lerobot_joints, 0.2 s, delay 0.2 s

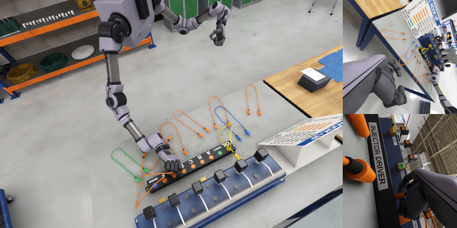R joints 1 36 50 -116 -30 119, 502 -651 51, 39 -79 -46, 82 7 57, 0, tips 8 37 107, 22 56 110, 5 45 63, -12 43 56, -28 40 51. L joints 20 32 108 92 -100 69, 456 200 273, -48 -86 -18, -68 23 70, 12, tips 15 -27 108, 23 -66 109, 5 -43 74, -11 -40 66, -27 -37 59. Torso joints 500. Base. Camera 692 -841 893, -34 51 -79, 91 39 -13
{"right_j1.pos": 1.1, "right_j2.pos": 36.4, "right_j3.pos": 50.0, "right_j4.pos": -116.0, "right_j5.pos": -30.0, "right_j6.pos": 119.5, "right_grip.pos": 0, "right_thumb_x.pos": 8.1, "right_thumb_y.pos": 37.5, "right_thumb_z.pos": 106.9, "right_index_x.pos": 21.7, "right_index_y.pos": 56.0, "right_index_z.pos": 109.7, "right_middle_x.pos": 5.0, "right_middle_y.pos": 44.9, "right_middle_z.pos": 62.6, "right_ring_x.pos": -11.8, "right_ring_y.pos": 42.9, "right_ring_z.pos": 55.7, "right_little_x.pos": -27.7, "right_little_y.pos": 40.1, "right_little_z.pos": 50.9, "left_j1.pos": 19.8, "left_j2.pos": 31.7, "left_j3.pos": 108.1, "left_j4.pos": 91.5, "left_j5.pos": -100.0, "left_j6.pos": 68.7, "left_grip.pos": 13, "left_thumb_x.pos": 15.4, "left_thumb_y.pos": -27.4, "left_thumb_z.pos": 108.4, "left_index_x.pos": 22.6, "left_index_y.pos": -66.0, "left_index_z.pos": 109.3, "left_middle_x.pos": 5.0, "left_middle_y.pos": -43.3, "left_middle_z.pos": 74.1, "left_ring_x.pos": -11.3, "left_ring_y.pos": -40.2, "left_ring_z.pos": 65.9, "left_little_x.pos": -27.0, "left_little_y.pos": -37.3, "left_little_z.pos": 59.4, "t1.pos": 500.1, "forward.pos": 0.0, "left.pos": 0.0, "turn_left.pos": 0.0}

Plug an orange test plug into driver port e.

{"right_j1.pos": 0.5, "right_j2.pos": 36.2, "right_j3.pos": 55.6, "right_j4.pos": -94.2, "right_j5.pos": -22.1, "right_j6.pos": 88.2, "right_grip.pos": 4, "right_thumb_x.pos": 12.1, "right_thumb_y.pos": 29.8, "right_thumb_z.pos": 107.6, "right_index_x.pos": 22.7, "right_index_y.pos": 63.4, "right_index_z.pos": 109.1, "right_middle_x.pos": 5.0, "right_middle_y.pos": 44.7, "right_middle_z.pos": 71.9, "right_ring_x.pos": -11.7, "right_ring_y.pos": 41.2, "right_ring_z.pos": 63.9, "right_little_x.pos": -27.2, "right_little_y.pos": 38.5, "right_little_z.pos": 57.7, "left_j1.pos": 19.9, "left_j2.pos": 31.7, "left_j3.pos": 108.1, "left_j4.pos": 91.6, "left_j5.pos": -100.0, "left_j6.pos": 68.8, "left_grip.pos": 13, "left_thumb_x.pos": 15.5, "left_thumb_y.pos": -27.5, "left_thumb_z.pos": 108.4, "left_index_x.pos": 22.2, "left_index_y.pos": -66.0, "left_index_z.pos": 109.4, "left_middle_x.pos": 5.0, "left_middle_y.pos": -43.4, "left_middle_z.pos": 73.4, "left_ring_x.pos": -11.4, "left_ring_y.pos": -40.4, "left_ring_z.pos": 65.5, "left_little_x.pos": -27.2, "left_little_y.pos": -37.3, "left_little_z.pos": 59.5, "t1.pos": 499.7, "forward.pos": 0.0, "left.pos": 0.0, "turn_left.pos": 0.0}
